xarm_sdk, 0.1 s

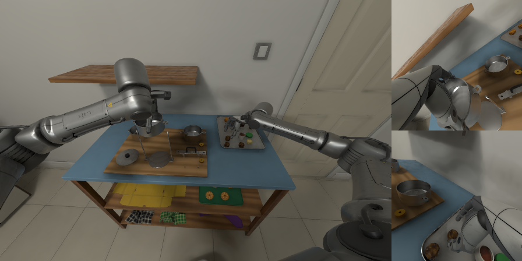R 680 -357 59, -2 33 -94, 100 8 0, 32, tips 13 18 134, 16 84 135, 6 48 80, -11 44 71. L 620 45 247, 3 10 -99, -99 10 -2, 104, tips 9 12 132, 26 -114 134, 6 -113 135, -12 -111 131. Base. Head -14 38. Camera 139 -22 552, 76 -19 -62, -24 -97 0
right.set_servo_cartesian([679.5, -357.4, 58.7, 179.8, -19.1, 94.6])
right.set_gripper_position(260)
right.move_thumb(13.2, 17.8, 134.2)
right.move_index(16.4, 83.8, 135.3)
right.move_middle(6.4, 47.6, 80.3)
right.move_ring(-10.8, 43.7, 71.3)
left.set_servo_cartesian([620.1, 44.8, 247.3, -179.1, 5.8, -95.7])
left.set_gripper_position(850)
left.move_thumb(8.6, 11.9, 131.9)
left.move_index(25.5, -114.0, 134.1)
left.move_middle(6.2, -113.0, 134.9)
left.move_ring(-11.5, -110.8, 131.4)
base.move(0.0, 0.0, 0.0)
head.move(-13.8, 37.9)

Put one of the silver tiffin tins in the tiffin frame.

right.set_servo_cartesian([680.5, -357.7, 58.2, 179.8, -19.1, 94.6])
right.set_gripper_position(257)
right.move_thumb(13.0, 17.9, 134.2)
right.move_index(16.4, 83.9, 135.3)
right.move_middle(6.4, 47.6, 80.4)
right.move_ring(-10.8, 43.7, 70.7)
left.set_servo_cartesian([619.6, 45.1, 227.3, -180.0, 5.7, -94.4])
left.set_gripper_position(768)
left.move_thumb(3.6, -9.2, 133.0)
left.move_index(22.8, -90.5, 139.1)
left.move_middle(5.8, -93.0, 135.7)
left.move_ring(-9.6, -101.8, 133.3)
